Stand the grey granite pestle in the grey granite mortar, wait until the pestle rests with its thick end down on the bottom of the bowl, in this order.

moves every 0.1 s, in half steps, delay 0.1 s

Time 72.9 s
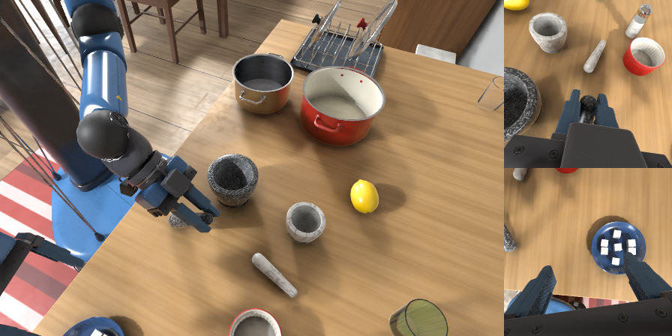C555 R434616272545589492478502403094e361592336 L485619308567568469458500409024e423586402

L489408526501490496500
L506408534500492498500
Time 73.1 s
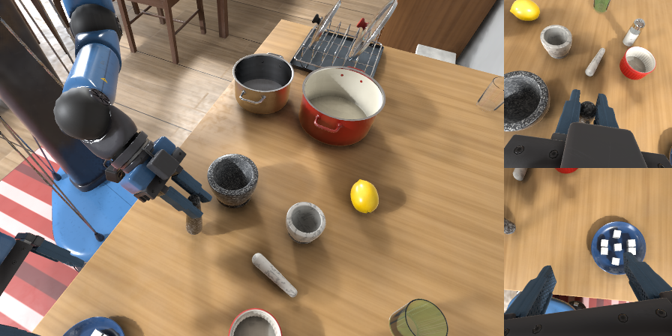C555 R434616272545589492478502403094e361592336 L484612310568567471460501408024e422587403

L523414539500494500500
L542430548500496500500
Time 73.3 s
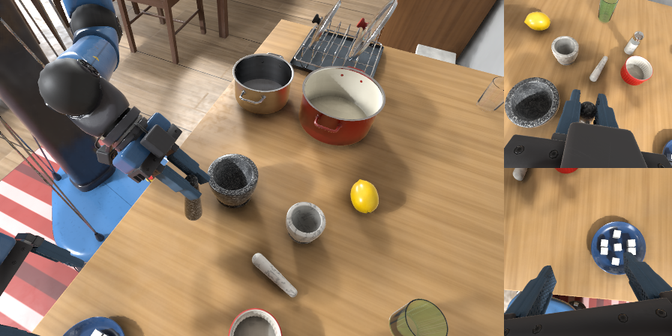C555 R434616272545589492478502403094e361592336 L486600315569567473463501407023e423587403

L559444554500498502500
L568464561500500502500
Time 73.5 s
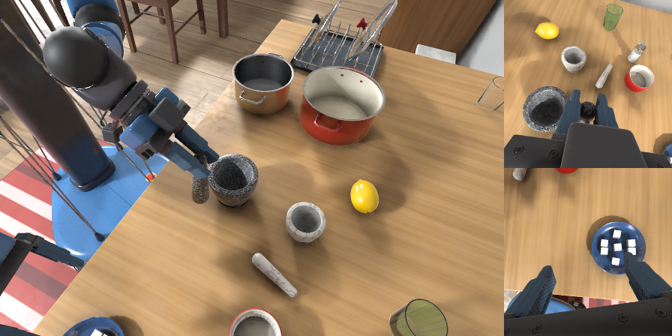C555 R434616272545589492478502403094e361592336 L492593321568568473463501407023e425587405

L568480563498504502500
L552494558
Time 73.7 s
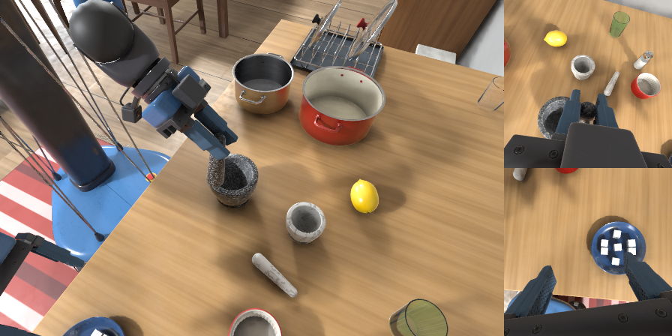C555 R434616272545589492478502403094e361592336 L499591328567568472462500408023e428588408

L536500545500502500500
L518502524
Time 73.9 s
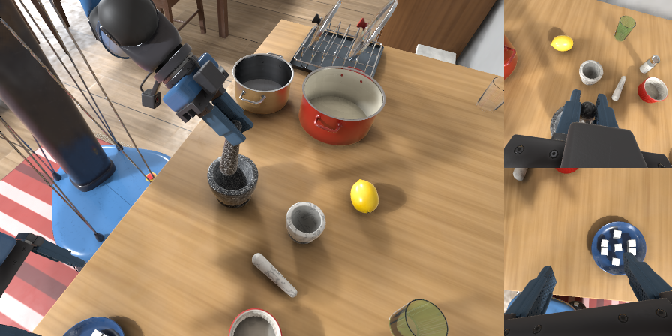C555 R434616272545589492478502403094e361592336 L504591333567568471461499408023e429589411

L505500507
hold
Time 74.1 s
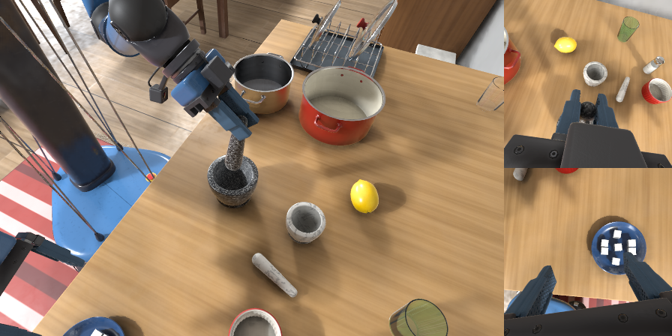C555 R434616272545589492478502403094e361592336 L505591334567568471461499408023e429589412

hold
L498534500503502507500
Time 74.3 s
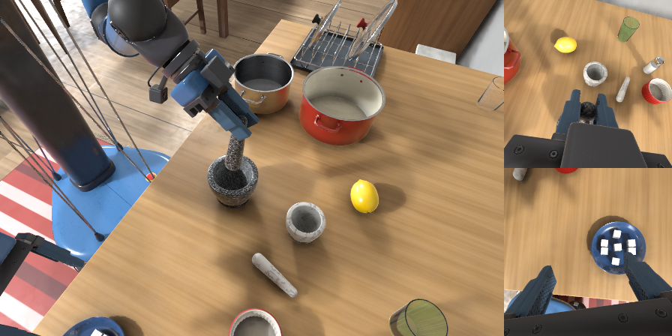C555 R434616272545589492478502403094e361592336 L504591334567568471461500408023e429589412

L498566500507502516500
L498576500508500514500
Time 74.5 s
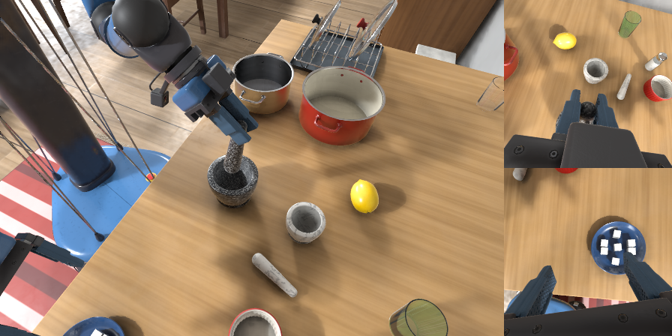C555 R434616272545589492478502403094e361592336 L504598334563573473460500408023e429590412

L498570500504500509500
L498556500
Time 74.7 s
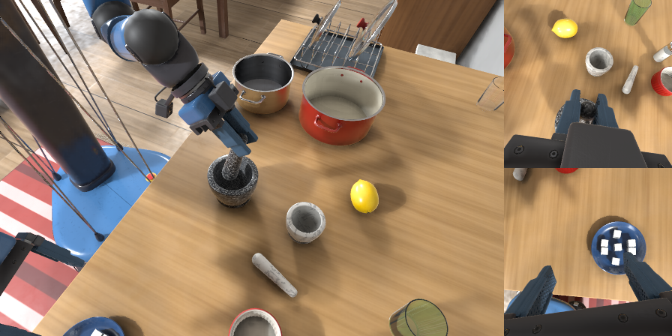C555 R434616272545589492478502403094e361592336 L504606334560575474460500408023e429590413

L498540502
L498528502
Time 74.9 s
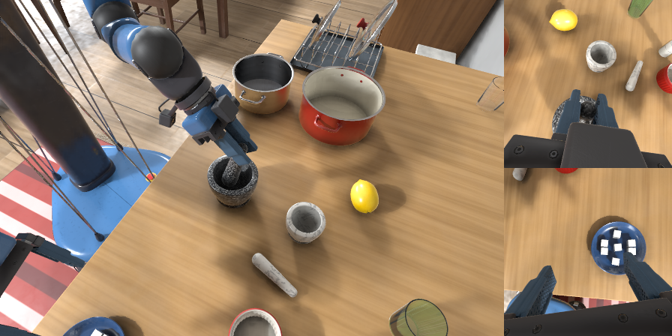C555 R434616272545589492478502403094e361592336 L504610334560576474460500408023e429590414

L500518500
L509512496
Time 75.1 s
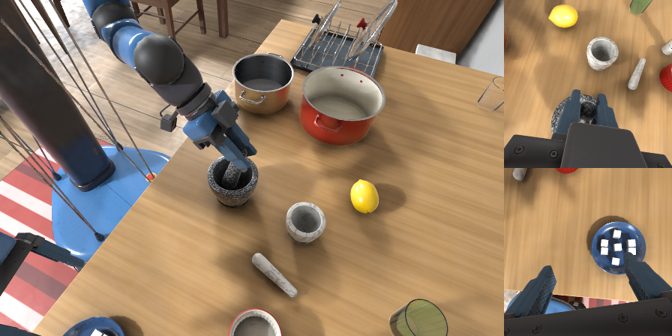C555 R434616272545589492478502403094e361592336 L504613334560575474460500408023e428591414

L518512491
L522514490
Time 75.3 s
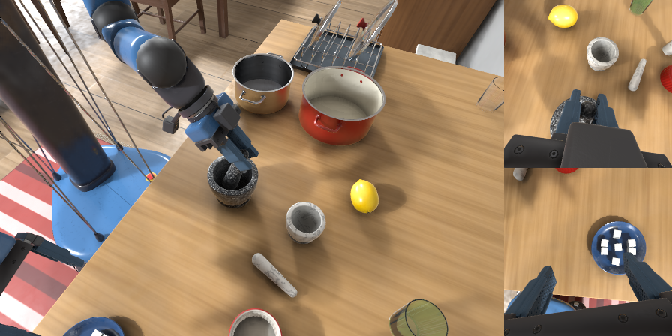C555 R434616272545589492478502403094e361592336 L506613333560576474460500408023e429590413

L524516490
L524516490
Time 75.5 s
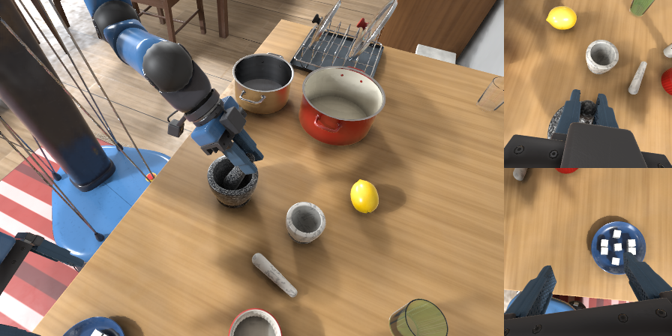C555 R434616272545589492478502403094e361592336 L509614331560576474460500408023e431589412

L522514492
L513510496
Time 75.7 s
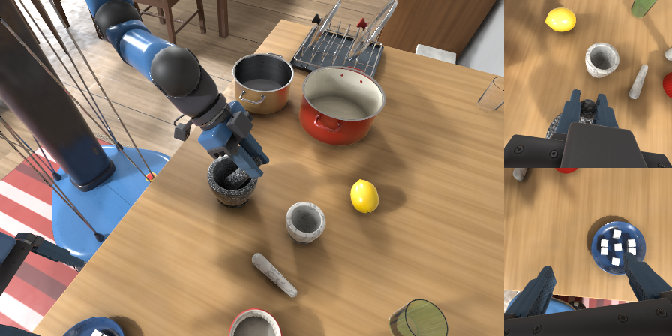C555 R434616272545589492478502403094e361592336 L512616330560576474460500408023e432588411

hold
hold
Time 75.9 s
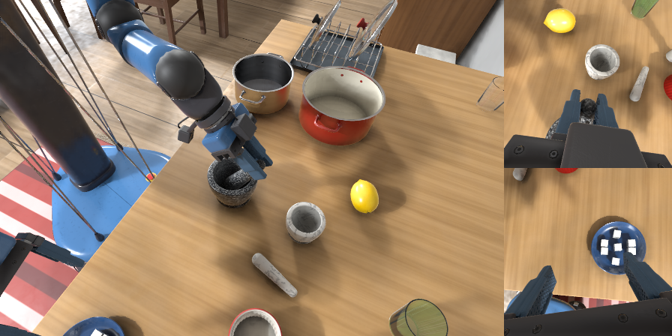C555 R434616272545589492478502403094e361592336 L512616330560576474460500408023e433588410

L500500500
hold
hold
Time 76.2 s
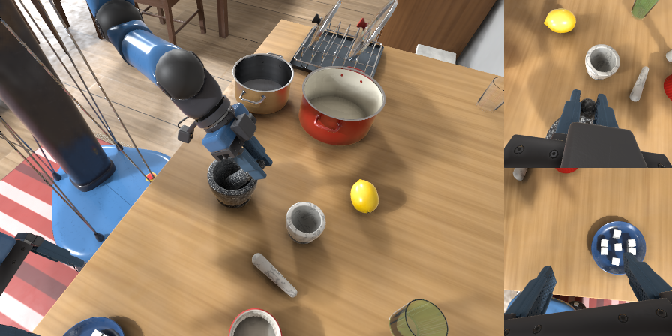C555 R434616272545589492478502403094e361592336 L512616330560576474460500408023e433588410

hold
L500502500500500500527
hold
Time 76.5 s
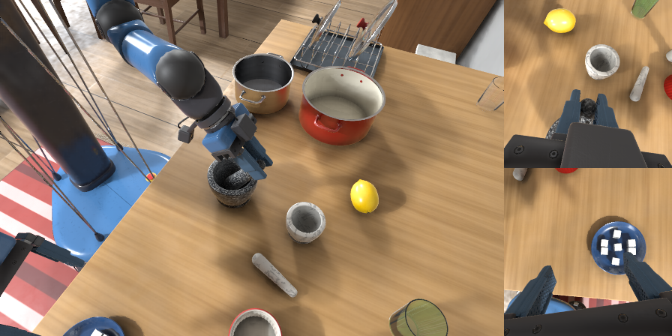C555 R434616272545589492478502403094e361592336 L512616330560576474460500408023e433588410

hold
hold
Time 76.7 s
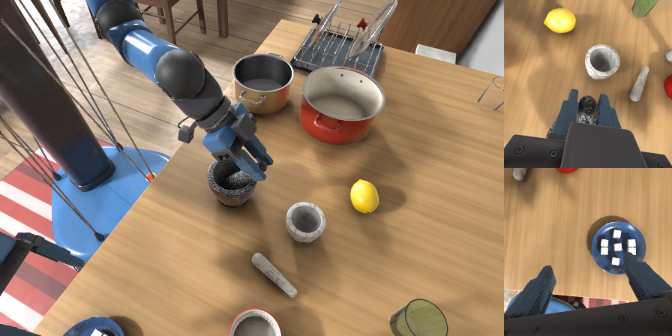C555 R434616272545589492478502403094e361592336 L512616330560576474460500408036e433588410

hold
hold
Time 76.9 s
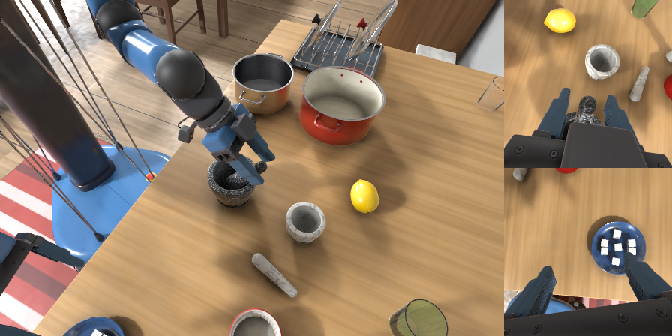C555 R434616272545589492478502403094e361592336 L512616330560576474460500408050e433588410

hold
L493492503
L484482507500500500540
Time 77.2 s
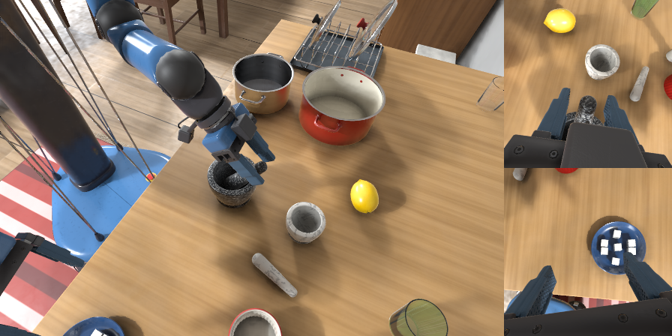C555 R434616272545589492478502403094e361592336 L512615330560576474460500408050e432588410

L476464510500500500540
L469448513500500500540
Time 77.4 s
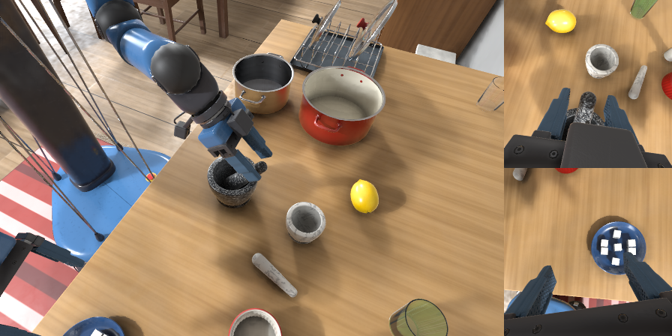C555 R434616272545589492478502403094e361592336 L509611331560576474460500408060e431589411

L465432516500500500534
L462424517
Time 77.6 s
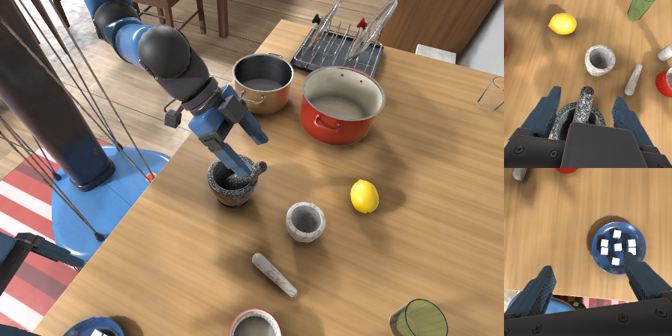C555 R434616272545589492478502403094e361592336 L506606333560576474460500408081e431589412

L465432514
L474448511
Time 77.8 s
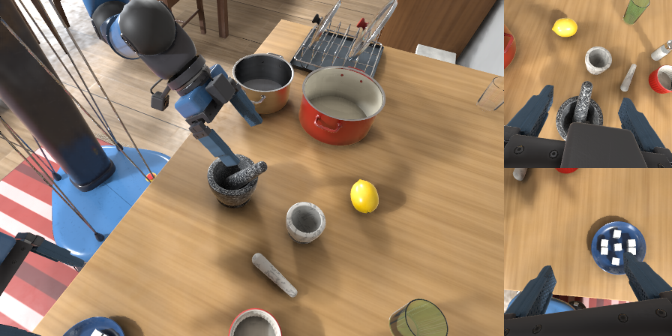C555 R434616272545589492478502403094e361592336 L501596335560576474460500408094e429589411

L486470508
L496490501
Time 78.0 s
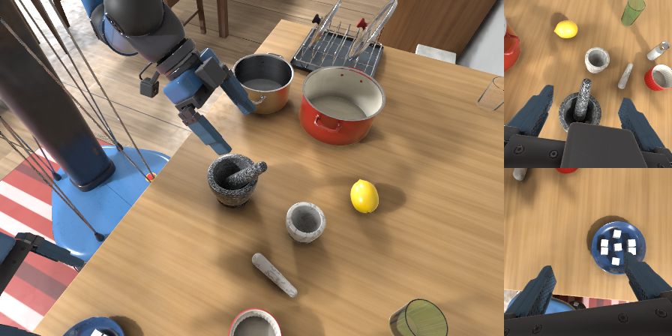C555 R434616272545589492478502403094e361592336 L499592336560576474460500408094e429589411

hold
hold
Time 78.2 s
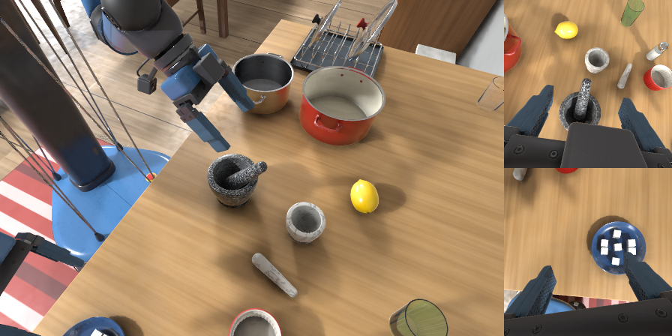C555 R434616272545589492478502403094e361592336 L499591336560576474460500408094e429589411

hold
hold
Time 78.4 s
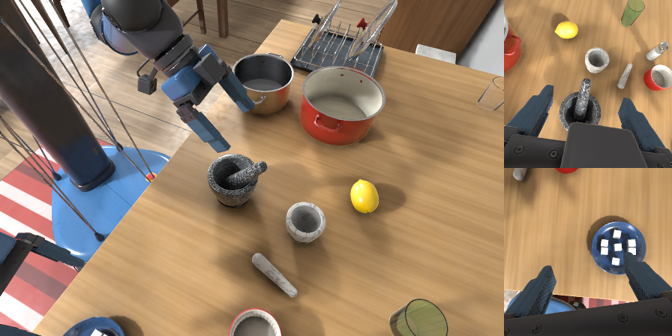C555 R434616272545589492478502403094e361592336 L499591336560576474460500408094e429589410

hold
hold
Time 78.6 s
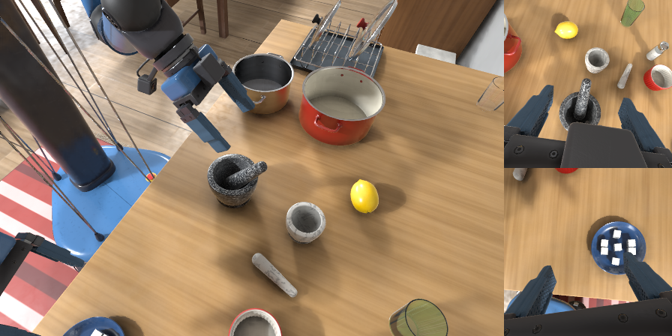C555 R434616272545589492478502403094e361592336 L499591336560576474460500408094e429589410

hold
hold
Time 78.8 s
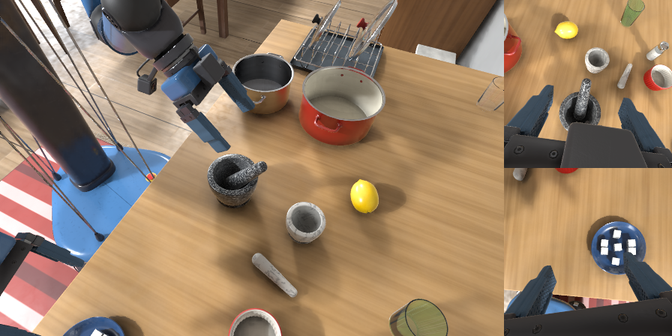C555 R434616272545589492478502403094e361592336 L499591336560576474460500408094e429589410

hold
hold
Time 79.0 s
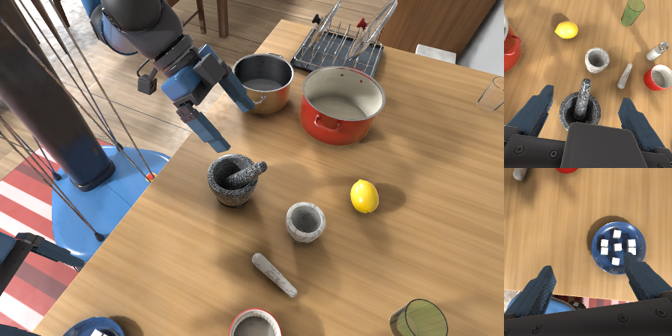C555 R434616272545589492478502403094e361592336 L499591336560576474460500408094e429589410

hold
hold
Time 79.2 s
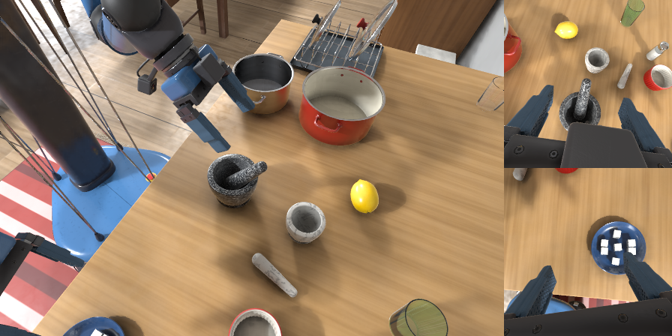C555 R434616272545589492478502403094e361592336 L499591336560576474460500408094e429589410

hold
hold
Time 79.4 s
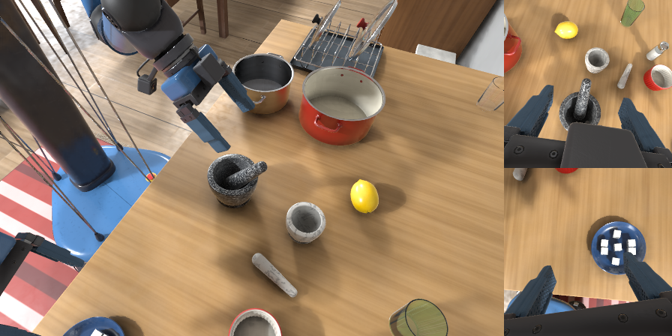C555 R434616272545589492478502403094e361592336 L499591336560576474460500408094e429589410

hold
hold
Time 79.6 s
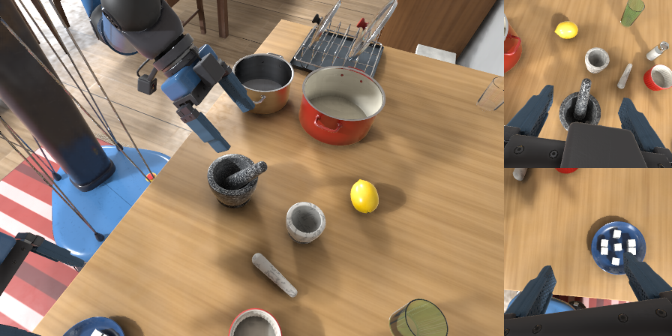C555 R434616272545589492478502403094e361592336 L499591336560576474460500408094e429589410

done
